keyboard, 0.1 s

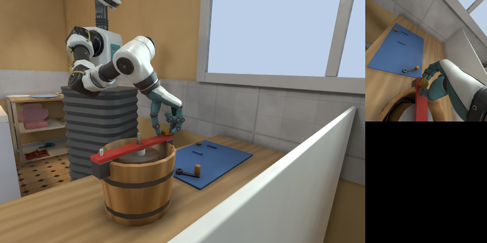R -44 167 584, 0 100 1, 87 0 49, 28, tips 15 25 124, 24 69 126, 6 68 125, -10 40 66, -22 39 59. Base. Camera 366, 1 23 97, 100 -4 0

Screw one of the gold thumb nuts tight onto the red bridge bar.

> a1 e3 x10 thumb 0 1 0 index 0 -2 0 middle 0 -1 0
